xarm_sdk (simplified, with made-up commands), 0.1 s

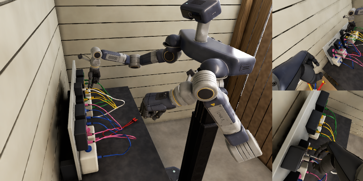R 613 -329 365, 30 54 -79, -11 -80 -59, 20, tips 15 29 124, 24 64 126, 6 64 125, -10 41 66, -21 39 60. L 407 343 586, 12 -25 -96, -88 43 -22, 12, tips 15 -28 124, 16 -66 125, 6 -44 75, -10 -40 66, -21 -39 59. Base. Camera 598 864 1014, -22 -83 -51, -97 24 2
right.set_servo_cartesian([612.5, -328.6, 365.5, -143.2, -10.3, -15.6])
right.set_gripper_position(177)
right.move_thumb(15.3, 29.3, 124.2)
right.move_index(23.8, 64.4, 125.6)
right.move_middle(6.1, 64.2, 125.1)
right.move_ring(-9.5, 40.6, 65.6)
right.move_little(-21.5, 38.9, 59.6)
left.set_servo_cartesian([406.8, 342.6, 586.0, -167.2, -9.8, -118.4])
left.set_gripper_position(110)
left.move_thumb(14.5, -27.6, 124.2)
left.move_index(15.5, -66.1, 125.3)
left.move_middle(6.4, -43.9, 74.8)
left.move_ring(-9.9, -39.9, 66.1)
left.move_little(-21.3, -39.3, 59.4)
base.move(0.0, 0.0, 0.0)

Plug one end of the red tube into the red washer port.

right.set_servo_cartesian([604.5, -332.4, 365.7, -144.0, -10.3, -14.5])
right.set_gripper_position(178)
right.move_thumb(15.3, 28.4, 124.5)
right.move_index(23.7, 64.9, 125.5)
right.move_middle(6.0, 64.6, 125.0)
right.move_ring(-9.6, 40.7, 65.3)
right.move_little(-21.0, 39.0, 59.0)
left.set_servo_cartesian([406.6, 342.6, 586.0, -167.2, -9.8, -118.4])
left.set_gripper_position(109)
left.move_thumb(14.7, -28.0, 124.2)
left.move_index(15.4, -66.1, 125.3)
left.move_middle(6.3, -43.9, 74.7)
left.move_ring(-10.0, -39.9, 65.5)
left.move_little(-20.7, -39.3, 58.6)
base.move(0.1, 0.0, 0.0)
